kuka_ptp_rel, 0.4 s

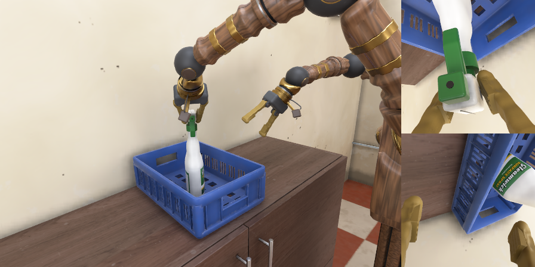R joints 108 6 82 91 83 48 -78, 492 166 193, 37 55 -74, 3 80 61, 100. L joints 158 26 -15 88 28 -45 -81, 551 396 261, 53 -38 -76, 58 82 0, 23. Torso joints 313. Camera -21 838 438, 73 -61 -30, -65 -76 -5

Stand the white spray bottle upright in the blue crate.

R: PTP_REL {A1 -0.04, A2 -0.05, A3 0.01, A4 -0.14, A5 0.07, A6 0.01, A7 -0.12}
L: PTP_REL {A1 -0.25, A2 0.12, A3 0.13, A4 -0.09, A5 -0.03, A6 0.08, A7 -0.04}
L: GRIP(60.2)
